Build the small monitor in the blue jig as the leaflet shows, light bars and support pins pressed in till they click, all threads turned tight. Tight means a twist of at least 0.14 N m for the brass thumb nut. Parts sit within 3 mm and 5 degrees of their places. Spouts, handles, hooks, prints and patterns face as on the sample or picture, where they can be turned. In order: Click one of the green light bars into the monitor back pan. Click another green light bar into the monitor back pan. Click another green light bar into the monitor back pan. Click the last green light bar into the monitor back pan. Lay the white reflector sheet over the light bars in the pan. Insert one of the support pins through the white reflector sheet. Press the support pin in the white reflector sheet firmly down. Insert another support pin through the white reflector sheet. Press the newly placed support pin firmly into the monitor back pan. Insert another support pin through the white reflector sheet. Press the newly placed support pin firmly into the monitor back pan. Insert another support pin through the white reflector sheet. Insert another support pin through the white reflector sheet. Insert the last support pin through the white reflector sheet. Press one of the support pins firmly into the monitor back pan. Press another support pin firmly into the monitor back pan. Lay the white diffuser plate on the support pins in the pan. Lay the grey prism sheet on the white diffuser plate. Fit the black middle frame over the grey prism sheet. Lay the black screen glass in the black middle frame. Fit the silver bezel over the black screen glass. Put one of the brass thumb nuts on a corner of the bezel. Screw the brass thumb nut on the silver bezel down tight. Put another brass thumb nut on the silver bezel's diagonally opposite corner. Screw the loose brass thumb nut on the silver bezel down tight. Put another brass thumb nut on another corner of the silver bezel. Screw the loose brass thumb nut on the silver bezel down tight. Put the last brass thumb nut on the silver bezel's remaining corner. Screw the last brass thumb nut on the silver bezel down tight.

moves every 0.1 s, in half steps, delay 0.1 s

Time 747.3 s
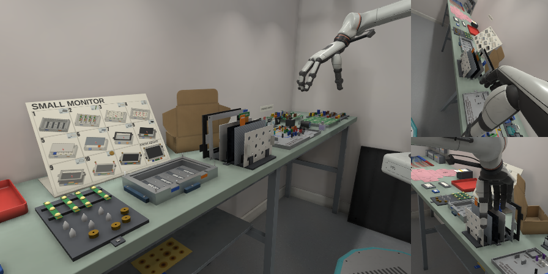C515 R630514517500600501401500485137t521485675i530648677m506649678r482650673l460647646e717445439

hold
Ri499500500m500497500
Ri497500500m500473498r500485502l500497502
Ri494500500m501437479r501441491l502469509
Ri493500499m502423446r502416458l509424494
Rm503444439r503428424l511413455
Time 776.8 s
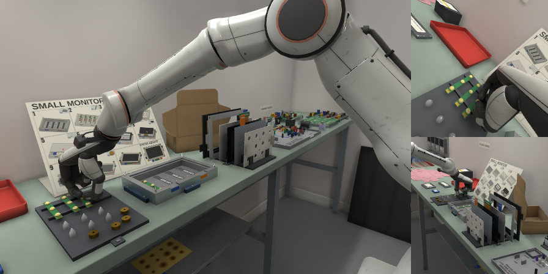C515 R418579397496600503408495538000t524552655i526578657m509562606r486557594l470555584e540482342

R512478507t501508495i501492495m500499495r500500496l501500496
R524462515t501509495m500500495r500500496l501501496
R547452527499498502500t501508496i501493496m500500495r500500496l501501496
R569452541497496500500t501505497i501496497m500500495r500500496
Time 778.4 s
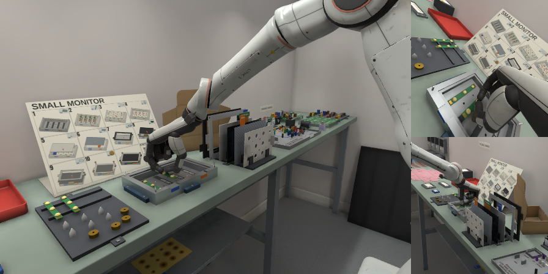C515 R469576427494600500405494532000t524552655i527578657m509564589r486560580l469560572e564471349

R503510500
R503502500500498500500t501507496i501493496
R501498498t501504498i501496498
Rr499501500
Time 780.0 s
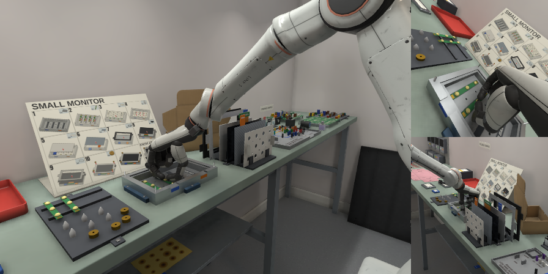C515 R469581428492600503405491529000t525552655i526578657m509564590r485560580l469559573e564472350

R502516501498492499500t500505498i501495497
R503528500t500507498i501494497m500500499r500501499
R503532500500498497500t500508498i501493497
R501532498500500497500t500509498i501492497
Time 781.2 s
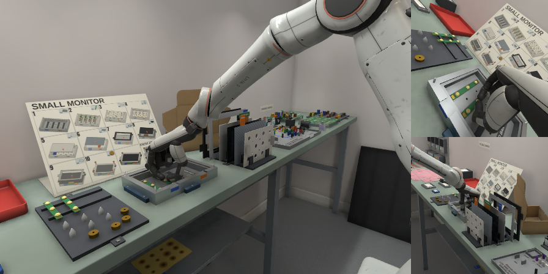C515 R469581428494600500405494531000t524552655i526578657m509564589r486561580l468560573e563472350

Rt501510495i501490494
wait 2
R501496498
R501498498
Rt501505498i501495498
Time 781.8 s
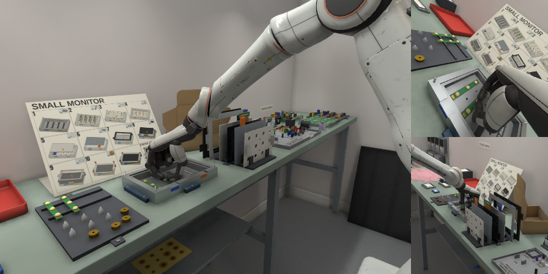C515 R469581428494600501405494531000t524552655i526578657m509564589r486561580l468560573e563472350

R501494498t501500500i500499500
R498484496t500499500i500501500
R492474494t500498500i500502500
R477468483i500505500m500498504r500498503l501498503
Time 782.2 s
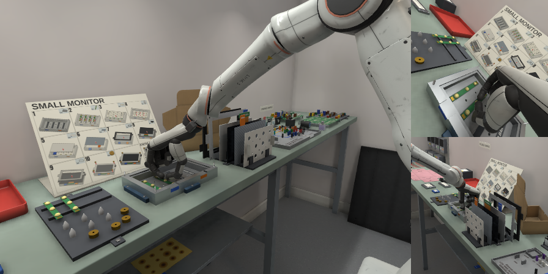C515 R468579427494600501405494531000t525551655i526578657m509564589r486561580l468560573e563472350

R455462470t500493499i499509499m500499508r500496505l500498504
R438462457501500498500t500492499i499510499m500499508r500497509l501497508
R428468452t500495500m499500509r500499508l501499504
R422474448t500498500m499500508r500500506
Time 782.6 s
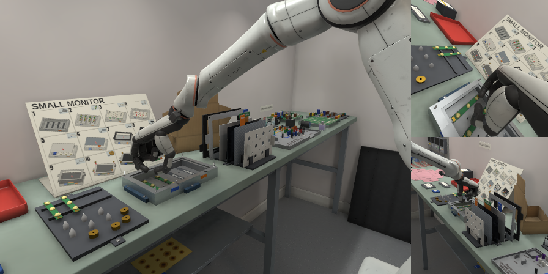C515 R457572420495600501405495531010t524544654i525588656m509562597r486557587l469557579e562471347

R420482446500500500500m500500507l501500502
R419486445m500500503r500500503
R417492447500500500500m500500502r500500503
R417498447l500500502
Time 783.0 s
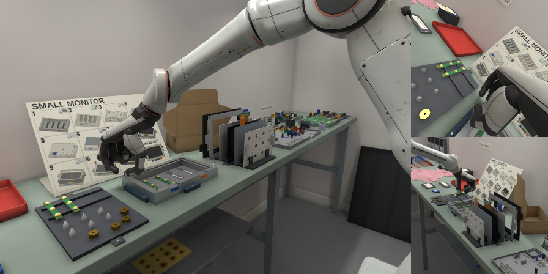C515 R439568409496600501405496531012t524543655i525590657m509562604r486558592l470557581e554473344

R420502446502500501500l500500502
R422506448
R425512450502500501500l501499502
R438514457
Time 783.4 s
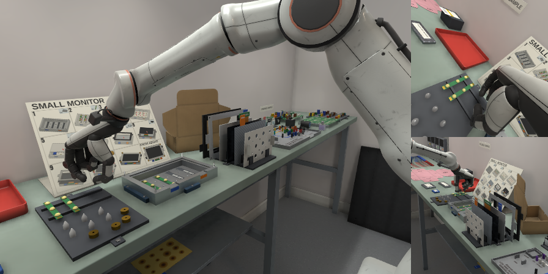C515 R421569398497600501405496531011t524543655i525590657m509562605r486557594l469556583e544478342

R457510471
R481504486
R495500496
hold
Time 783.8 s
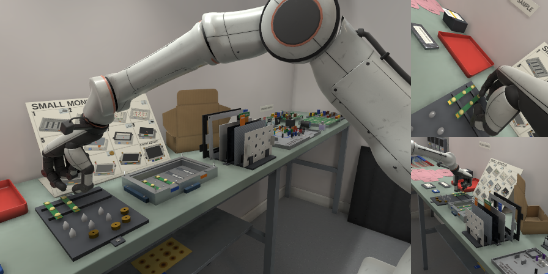C515 R412572392497600502405496531011t524543655i525590657m509562605r486557594l470555584e538483341

hold
hold
R504516495
R502532491
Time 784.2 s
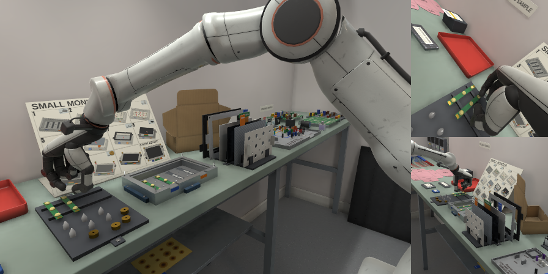C515 R412572392496600502405496531011t524543655i525590657m509562605r486557594l470555584e538483341

R502534491500502500500
R501522496t500503500i500497500
R502512497t500505500i500495500
R503506500i500495500
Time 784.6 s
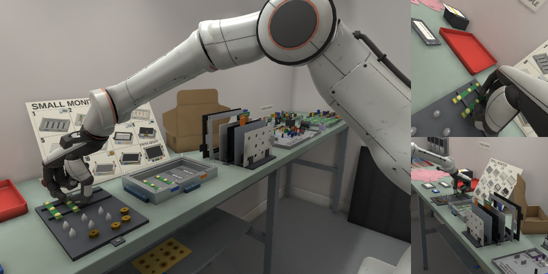C515 R412579391496600502405496532009t524545655i525589657m509562605r486557594l470555584e536484341

Rt500503500i500495500
Rt500502500i501495500
Rt500502500i501495500
Rt500503500i501495500
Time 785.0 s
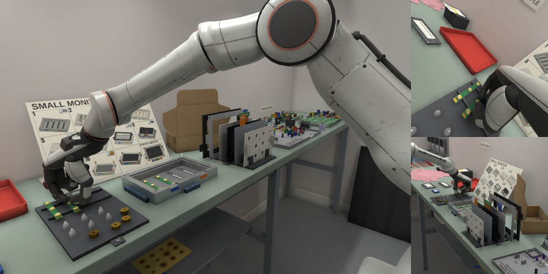C515 R412579391496600502405496532002t524549655i526583657m509562605r486557594l470555584e536484341

Rt500504500i500495500
Rt500499500i500495500
Ri500495500
R503496500t500502499i500498499
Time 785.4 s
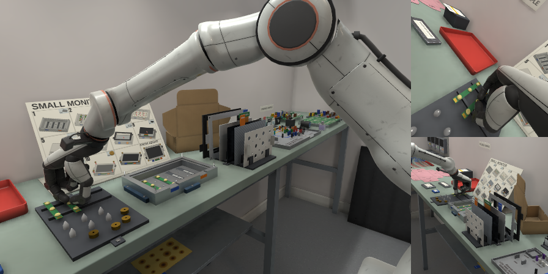C515 R412579391496600502405496532000t524550655i526577657m509562605r486557594l470555584e536484341

R504490501t501507497i501496497m500500497r500500497l500500497
R511478505t501510497i501494496m500500495r500500496l501500496
R524468515r500500496l501501496
R545460530m500500495r500500496l501501496
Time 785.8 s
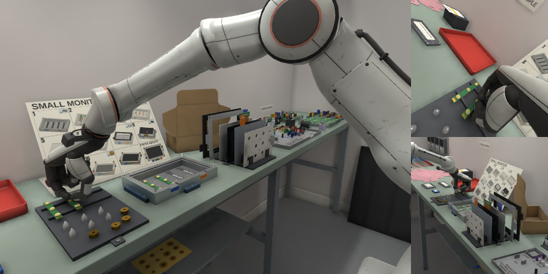C515 R413577391496600502405496532000t524551655i526577657m509562602r486557591l470556581e537483341

R564458545m500500496r500500496l501501496
R575460553499500502500t501509496i501492496m500500496r500501496
R580468556t502510495i502491495m500500496r500501496l500501497
R583476559498500499500m500500496r500501496l500501497
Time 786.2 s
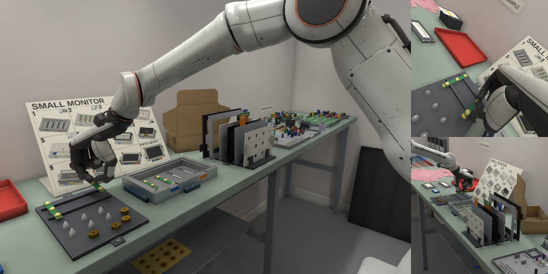C515 R427568401495600502405494532000t524551655i526577657m509562597r486558586l470557577e546477342

R585482560m500500496r500501496l500501497
R585488560498500499500t501510495m500500496r500501496l500501497
R586494558
R585498560498500499500m500501497r499502498l500501499
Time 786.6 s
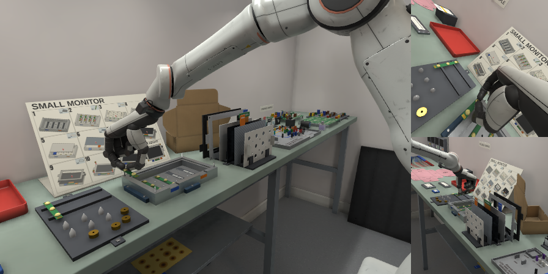C515 R446565414495600501405495532000t524551655i527577657m509562591r486559581l469558573e556472344

R585504560
R585510560498500499500
R583518556
R577524554
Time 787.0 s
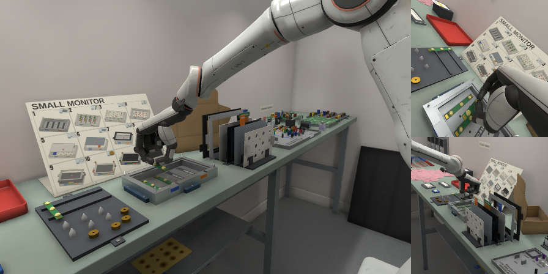C515 R464567427495600500405495532000t524551655i527577657m509563589r486560580l469559573e563471347

R570532546
R551540532498502499500
R529544518
R513536509t502509496i501493496m500501500r500501499
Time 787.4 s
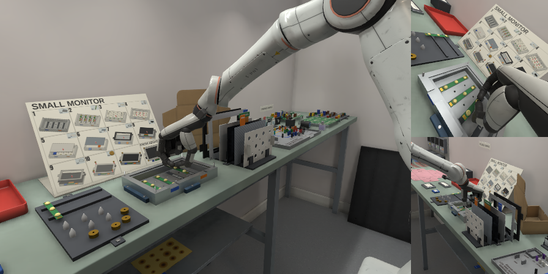C515 R477575436495600499406495533000t524551655i527577657m509563589r486560580l469559573e566472351

R504524501t501506497i500495498l500500499
Rt501505497i500496498
Ri501496498l501500500
Rm500500501r500500501l501500501
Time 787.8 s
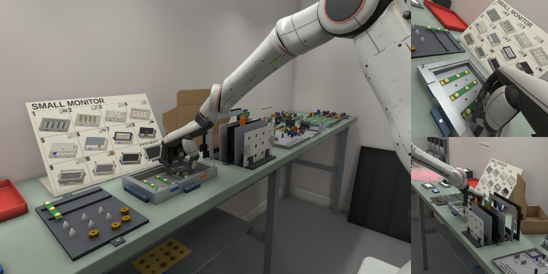C515 R478580437495600499406496533000t524552655i526577657m509564589r486561579l469559572e566473354

hold
hold
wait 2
R500498497
hold
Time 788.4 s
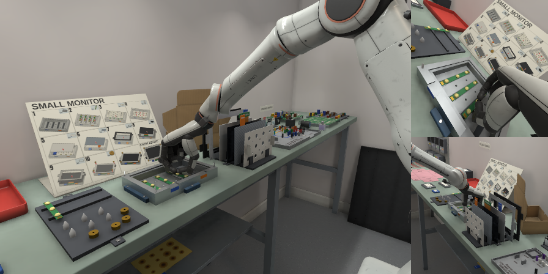C515 R478580437495600499406496533000t524552655i526578657m509564590r486561580l469559573e566473354

hold
hold
R500500500505502504500
R503502500508506509500
R504502498505506506500
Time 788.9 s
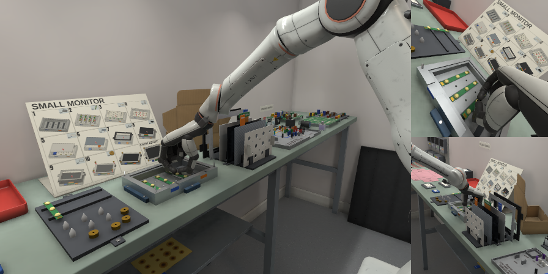C515 R478580437495600500406495533000t524552655i526578657m509564590r486561580l469559573e566473353

R503502500503504502500
R500502500i501495497
R501502498500498500500r499500499
R501502498497496498500m500500499
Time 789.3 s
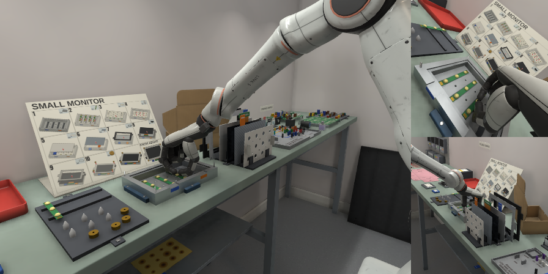C515 R478581437491600504407490536000t524552655i526578657m509564590r486561580l469559573e567472352

R502504501496492495500r500501499
R502508501498492496500
R503512500498492499500t501505498
R503524500498494499500t501506498i501494497
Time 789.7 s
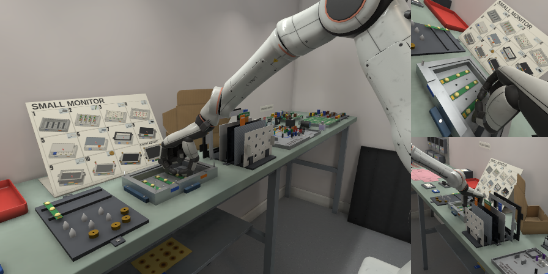C515 R478581437493600502405493532000t524551654i527577657m509564589r486561580l469559573e566473354

R503534500498496499500t501507498
R504536498t501509498i501493498
R504532498500502497500i501492498
R502522497498504496500t500510497i501491497
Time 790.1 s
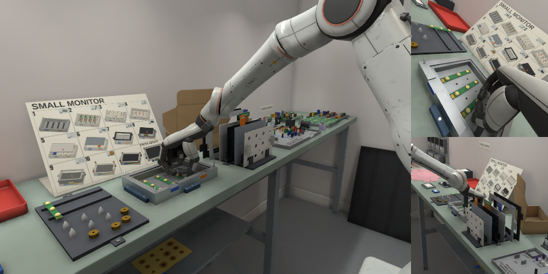C515 R477582437493600501405493529000t525551653i527577655m509564589r486561580l469559573e565474355

R502510497498506496500t501510497
R502502497498508499500l500500499
R502494497500510500500
R502494497
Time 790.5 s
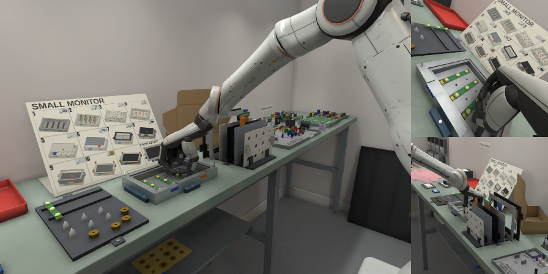C515 R478581437495600500406495533000t524551654i526577656m509564589r486561580l469559573e565474354

hold
hold
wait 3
R501500498t501507497i501493496
Rt500502499i500498499
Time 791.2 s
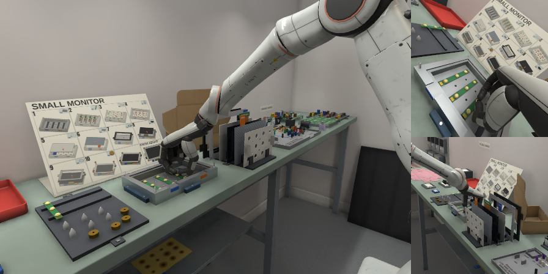C515 R478581437495600500407495536000t524552654i526577657m509564589r486561580l468559572e565473353

R501502498t500499500i500501500
Rt500498500i500502500
Rt500497500i500503500
Rt500497500i499503500
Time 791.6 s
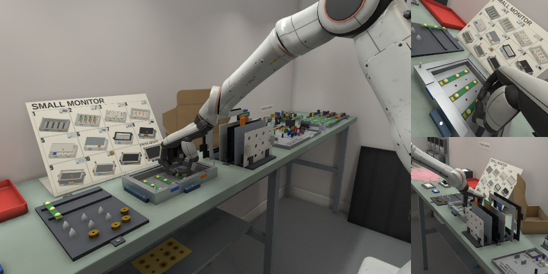C515 R478581437495600500407495536000t524551654i526578657m509564589r486561580l468559572e565473353

Rt501494500i499508500m500499503r500499502l500499502
Rt501494500i499509500m500499508r500500505
Rt500497500i499506500m500497510r500499506l501499506
Ri500501500m500498510r500495507l502496506
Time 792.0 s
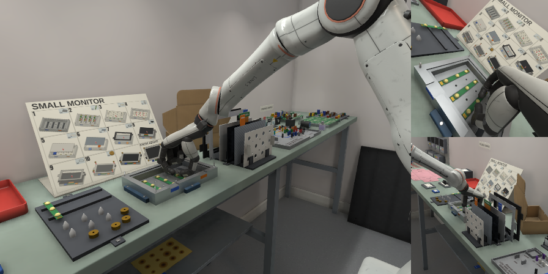C515 R478581437495600500407495536008t524545654i525585656m509563592r486561582l468558573e565473353

R503496500t500501500m500500508r500496506l501498508
R503488502501498498500r500498506
R505478504502494497500t500501500r500501505l500501504
R504474505504492498500t500502500m499500502r500500503
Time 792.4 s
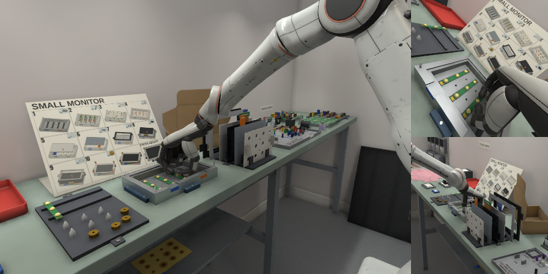C515 R478581437495600500407496535008t524545654i525587656m509561603r486557590l469556582e565473353

R504476505503494500500r500500502l501500502
R503486502l501499501
R502494501500498500500
hold
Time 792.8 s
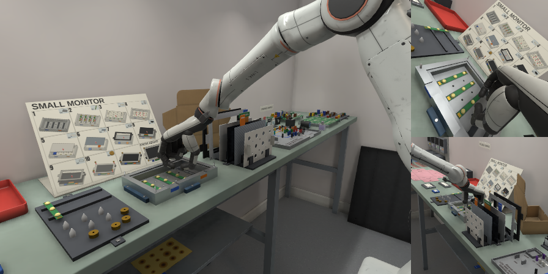C515 R478576438496600502405496531006t524547654i525587656m509561605r486557593l470556584e566472353

R501500498
hold
R499510492
R497520488501500498500
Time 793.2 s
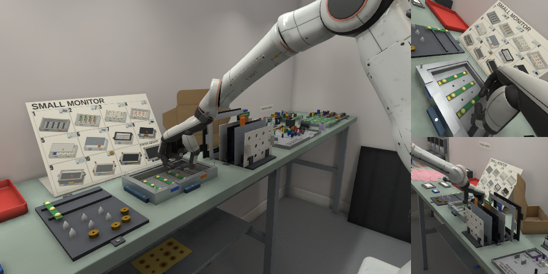C515 R478576438496600502405496531006t524547654i525587656m508561605r486557594l470555584e566472353

R497522490
R499514494500498500500t500502500i500497500
R502508497t500504500i500495500
R503504500
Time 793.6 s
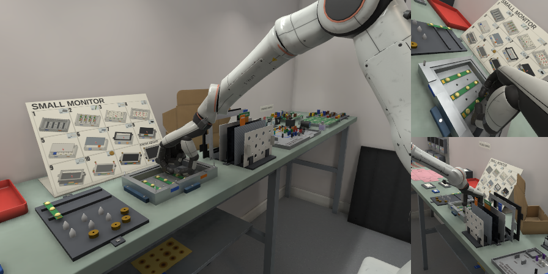C515 R478581437497600502405497530006t524547654i525586657m508561605r486557594l470555584e565473353

Rt500504500i500495500
R501500498i500495500
Rt500503500i501495500
R501500498t500498500i501495500
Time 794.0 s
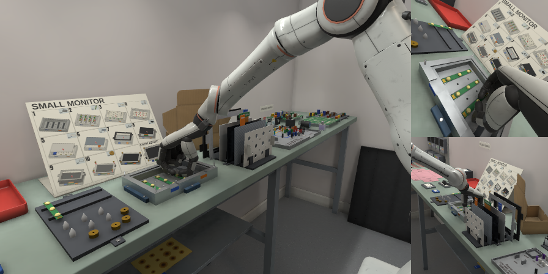C515 R478581437497600502405497530000t524551654i526582657m509561605r486557594l470555584e565473354

Ri500495500
Ri500495500
Rt500504499i500497498m500501500r500500499
Rt501506498i501497497m500501497r500501496l500501497
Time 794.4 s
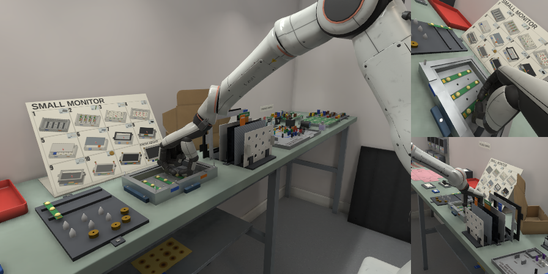C515 R477581437497600502405496530000t524550654i526578657m509561605r486557594l470555584e565473354

R504500498t501507498i501496497m500500495r500500496l501500496
R501496498i501494497r500500496l501501496
R501494498t501507498m500500495r500500496l501501496
R501492498t501505498i501494497m500500496r500500496
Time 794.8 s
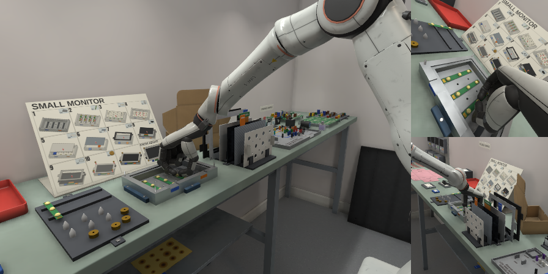C515 R478581437497600502405497530000t524552654i526578657m509561600r486557589l470556581e565473354

R503492500i501495498m500500496r500501496l500501497
R501492498m500500496r499501496l500501497
R500494500m500500496r499501496l500501497
R500494500m500501496r499501497l500501497
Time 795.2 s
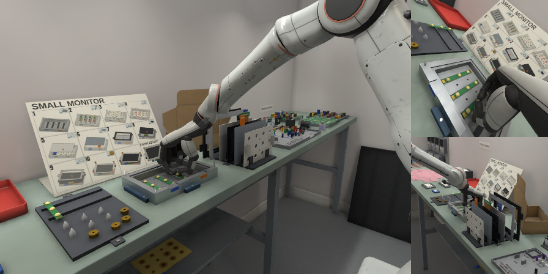C515 R478580437497600502405497530000t524552655i526578657m509562595r486558585l470557577e565473353

hold
Rm500502498r500502498
R503498500497500500500
R502500501
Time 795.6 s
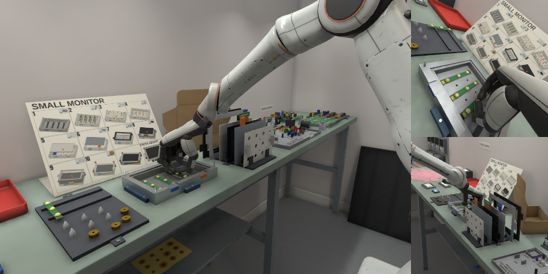C515 R478579437497600502405497530000t524552655i526578657m509563591r486559581l469558574e565473353

R500500500497500500500
hold
R501500498499500502500
hold
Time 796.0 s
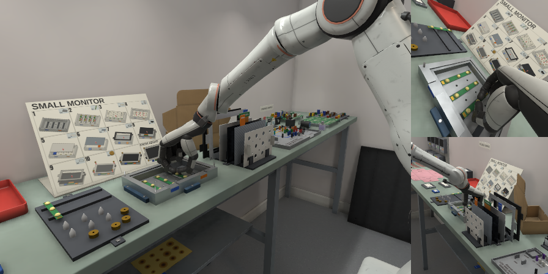C515 R477580437497600500405497530000t524552655i526578657m509564591r486560581l469558574e565473354

R502500501499502502500
hold
hold
R501498498
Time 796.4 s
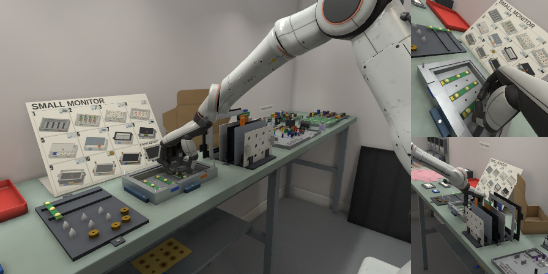C515 R477580437496600499405496531000t524552655i526578657m509564591r486560581l469558574e565474354

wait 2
R502498497505498506500
R504498495510498510500
R505498496507498508500t500505498i501495497r500501499
R504500498
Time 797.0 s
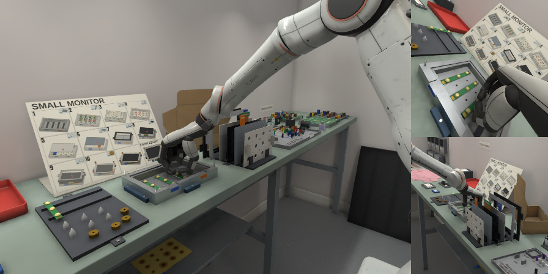C515 R477580436492600504405491529000t524552655i526578657m509564591r486560581l469558574e566472353

R503504500502500501500
R501504498500500500500
R500502500498496499500
R502504501497492498500
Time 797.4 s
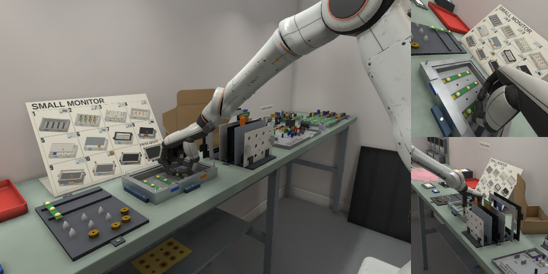C515 R477581437491600504405490528000t524552655i526578657m509564591r486561580l469558573e566472353

R502508501498492496500
R502512501498492496500
R503524500498494499500t501506498i501494497m500500499l500501499
R503534500498496499500t501507497i501493497
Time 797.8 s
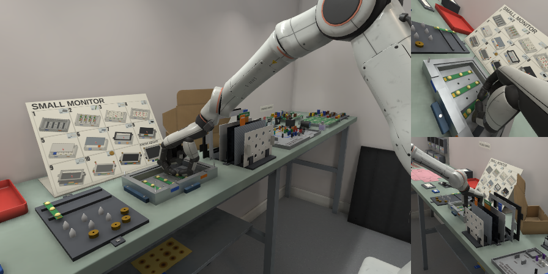C515 R477581437493600502403493523000t524551654i526578656m509564591r486561580l469558573e565474355

R503534500t501508498i501492497r499501499
R501532498498502499500t501509498m500500499
R502522497498506499500t501510498i501491497
R502510497498508496500
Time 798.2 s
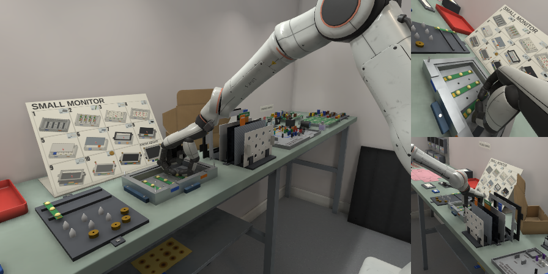C515 R477582437493600501403493524000t524551653i526578656m509564589r485561580l469559573e565474356

R502500497500508497500
R501494498500508500500
R501494498
Rt502508496i502492495
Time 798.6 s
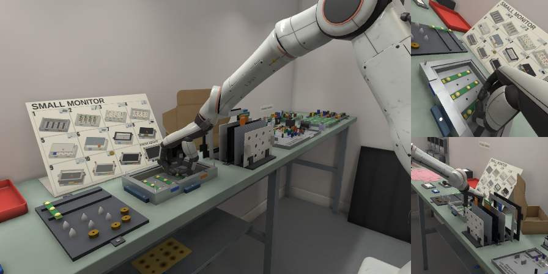C515 R477581437495600501404495529000t524552655i526578657m509564589r485561580l469559573e565474354

Rt501506497i501495497
Rt501505497
Rt501505498m500500501
hold
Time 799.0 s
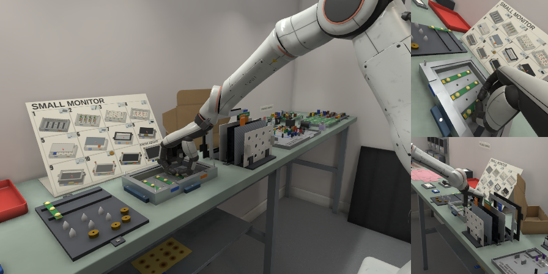C515 R477581437494600501404494529000t524552655i526578657m509564589r485561580l469559573e565473354

R501500498t501504498i501497498
Rt500501499i500499499
R503502500t500499500i500501500m500500499
Rt500498500i500502500
